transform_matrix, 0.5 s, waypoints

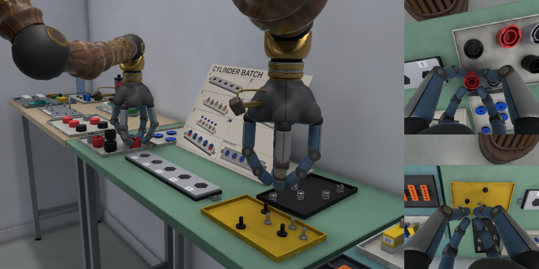R 519 -384 115, 0 0 -100, 71 70 0, 18, tips 0 -19 179, 18 0 178, 0 19 179, -18 0 178. L 547 249 41, 0 0 -100, -58 81 0, 47, tips 0 33 179, 33 0 179, 0 -33 179, -33 0 179. Base. Camera 11 -828 371, 58 77 -26, 80 -60 1
right matrix: -0.704 0.710 -0.002 0.519 0.710 0.704 -0.001 -0.384 0.000 -0.002 -1.000 0.115; gripper: 0.018; thumb: 0.000 -0.019 0.179; index: 0.018 0.000 0.178; middle: 0.000 0.019 0.179; ring: -0.018 0.000 0.178
left matrix: -0.815 -0.580 0.002 0.547 -0.580 0.815 -0.002 0.249 -0.001 -0.003 -1.000 0.041; gripper: 0.047; thumb: 0.000 0.033 0.179; index: 0.033 0.000 0.179; middle: 0.000 -0.033 0.179; ring: -0.033 0.000 0.179
base: 0.000 0.000 0.000

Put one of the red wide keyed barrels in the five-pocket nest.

right matrix: -0.700 0.714 0.000 0.519 0.714 0.700 -0.003 -0.384 -0.002 -0.002 -1.000 0.114; index: 0.019 0.000 0.178; ring: -0.019 0.000 0.179
left matrix: -0.810 -0.587 -0.002 0.547 -0.587 0.810 0.003 0.250 0.000 0.004 -1.000 0.038
